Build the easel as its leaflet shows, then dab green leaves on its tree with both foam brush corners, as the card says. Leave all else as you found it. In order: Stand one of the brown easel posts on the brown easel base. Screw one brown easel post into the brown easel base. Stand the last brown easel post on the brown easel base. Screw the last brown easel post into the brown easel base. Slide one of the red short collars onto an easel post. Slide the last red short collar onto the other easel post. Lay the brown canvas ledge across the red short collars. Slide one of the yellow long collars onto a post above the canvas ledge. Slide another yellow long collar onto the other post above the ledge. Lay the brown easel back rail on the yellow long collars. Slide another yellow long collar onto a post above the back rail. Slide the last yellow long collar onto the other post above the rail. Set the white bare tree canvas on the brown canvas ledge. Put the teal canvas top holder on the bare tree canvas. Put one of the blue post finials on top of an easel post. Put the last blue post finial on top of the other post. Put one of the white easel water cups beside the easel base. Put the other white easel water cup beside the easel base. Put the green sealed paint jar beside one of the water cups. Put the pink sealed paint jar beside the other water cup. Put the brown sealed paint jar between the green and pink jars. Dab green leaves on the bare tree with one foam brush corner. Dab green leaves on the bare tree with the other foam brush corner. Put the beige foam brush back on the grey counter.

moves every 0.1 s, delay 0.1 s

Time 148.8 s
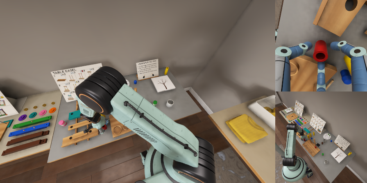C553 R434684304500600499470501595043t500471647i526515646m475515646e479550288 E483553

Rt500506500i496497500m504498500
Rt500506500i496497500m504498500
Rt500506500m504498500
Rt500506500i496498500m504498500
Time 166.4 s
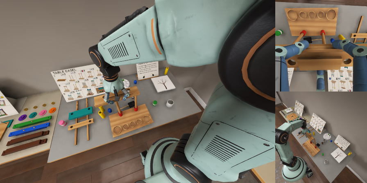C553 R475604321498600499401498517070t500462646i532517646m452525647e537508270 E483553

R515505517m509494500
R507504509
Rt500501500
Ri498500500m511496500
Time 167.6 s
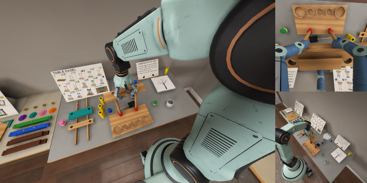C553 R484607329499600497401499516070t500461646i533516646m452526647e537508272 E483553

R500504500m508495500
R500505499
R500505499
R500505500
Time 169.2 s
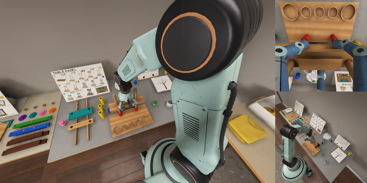C553 R483642329498600496401499516071t500461646i532517646m452526647e524516287 E483553

R500549499i498500499
R500544499
R500537499
R500526499t500502499i497500499m512495499
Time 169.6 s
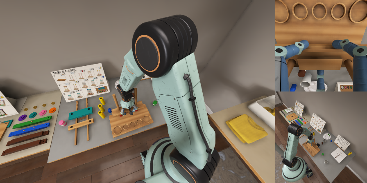C553 R483664329498600496401499516071t500461646i532517646m451526647e514526299 E483553

R500516499t500503499
R500507499m513495499
Ri496499499
Rt500503500i496499500
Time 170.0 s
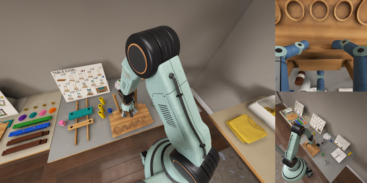C553 R483672329498600497401499516070t500462646i532517645m452526646e511531303 E483553

R500501499
R500500500500500500500
hold
hold
hold
R500500500500500500500
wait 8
Rt500501500i498500500m507497500
R500500499t500501500i499500500m501500500
R500500499499499500500t500498500i502501500m498501500
Rt500496500i504502500m497502500
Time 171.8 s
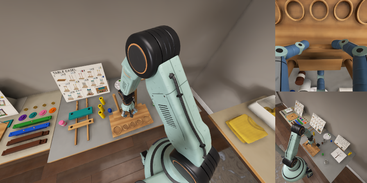C553 R483671329498600497401499517070t500462646i531516646m451527646e511531303 E483553

Rt500486500i512508500m493505500
Rt500479500i518512501m487509500
Rt500484500m492506500
Ri509507500m499501500
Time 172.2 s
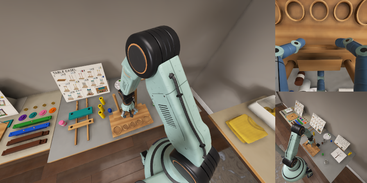C553 R483671329498600496401499516085t500453647i538520646m446530647e511531303 E483553

Rm506497500
Rm508496500
Rm507496500
hold
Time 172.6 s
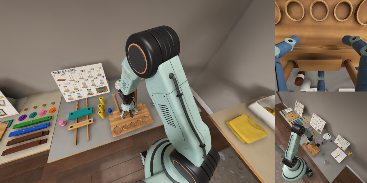C553 R483671329498600496401499516104t500441646i550529647m444532647e511531303 E483553

hold
hold
R500490500t500509500i491495500m509495500
R500479500t500510500i490494500m510494500
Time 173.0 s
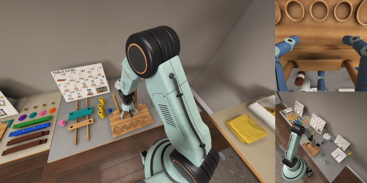C553 R483671329498600496401499516101t500441646i550529647m449529647e511531303 E483553

R500470499t500509500i490494500m510494500
R500462499t500506500i490494500m498502500
R499453499t500504500i490494500m494504500
R498445498t500511500i490494500
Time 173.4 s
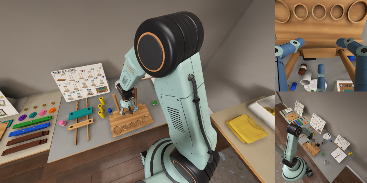C553 R483656328498600497401498516079t500453647i538522647m456526647e517523296 E483553

R497441498t500512500i495498500
R495437498499501500500t500511500i495498500
R491435499499501501500t500502500i494497499m508495500
R486438503499501501500t500503500i498498500m504498500
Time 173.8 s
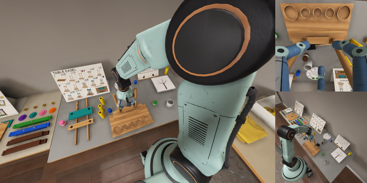C553 R482629327497600497401498517068t500465647i530518647m451528647e528513282 E483553

R478448511m510494500
R468459519498501501500m510494500
R458478527m510494500
R452497533499502502500m510494500
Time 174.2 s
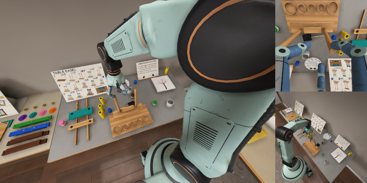C553 R470608333495600495402496518056t500467647i528516647m462522647e531511278 E483553

R449516533499507504500t500504499i494497498m504497499
R451531530499512506500t500510497i488493496m509494497
R454541525500515508500t500499500i501501500m503498500
R456545523501516508500
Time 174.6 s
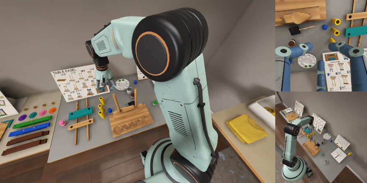C553 R449616346489599494405491530040t500473645i521512644m471516645e516521292 E483553

R458547521501516509500
R460549520501516509500
R463552519502515509500
R466555516503514509500
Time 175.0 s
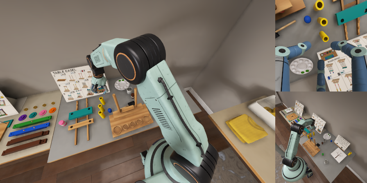C553 R433633354479598498415482549049t500467646i528516646m471516647e503535302 E483553

R474552512503513507500
R482547508502511506500
R490538505502507505500
R496526502501504503500
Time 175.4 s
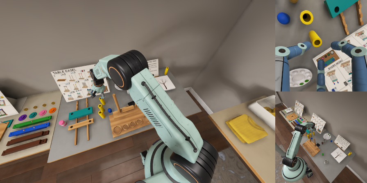C553 R420657360469595506429473565050t500467646i528516646m471516647e494548308 E483553

R499513500501502502500
hold
hold
R499510501500501500500
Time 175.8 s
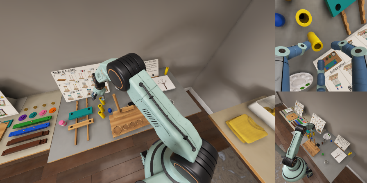C553 R420662360467594507431470566050t500467646i528516646m471516647e493552309 E483553

R497520502
R498526501
R500527500
R500525500
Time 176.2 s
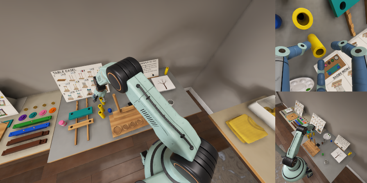C553 R419670361467594508432471567050t500467646i528516646m471516647e491556311 E483553

R500519500
R500510500
hold
hold
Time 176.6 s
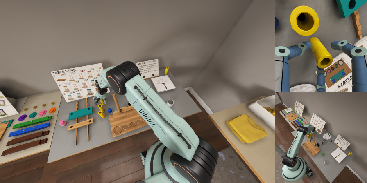C553 R419677361467594508432470567050t500467646i528516646m471516647e489562313 E483553

hold
Rt500504500i496498500m505498500
hold
Rt500504500m505498500
Rt500504500i496498500m504497500
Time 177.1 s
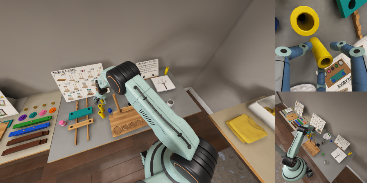C553 R419677361467594508432470567042t500471646i525515646m475515647e489562313 E483553

Rt500504500i497498500m504497500
Rt500504500i497498500m504497500
Rt500504500i496498500m505497500
Rt500504500i496498500m505497500
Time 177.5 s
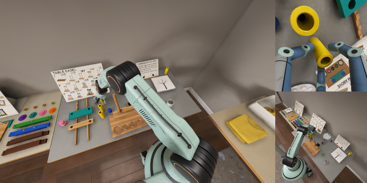C553 R419677361467594508432470567033t500475646i522513646m479512647e489562313 E483553

Rt500499500i496498500m500500499
Rt500501499i498499499m503498498
Rt500505498i495497497m507496496
Rt500507498i494496497m509495497
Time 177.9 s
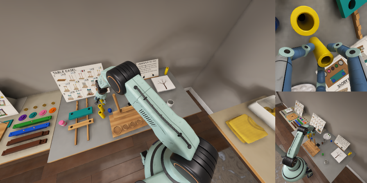C553 R419677361467594508432470567030t500476646i520512646m480511646e489562313 E483553

R500496500
R500489500
R500484500
R500483500t500506498
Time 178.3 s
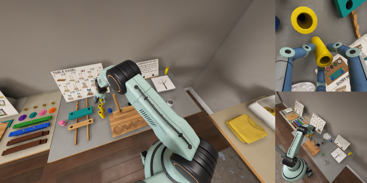C553 R419674361467594508432470567028t500477646i519511646m482510646e489560312 E483553

R500487500
hold
hold
hold
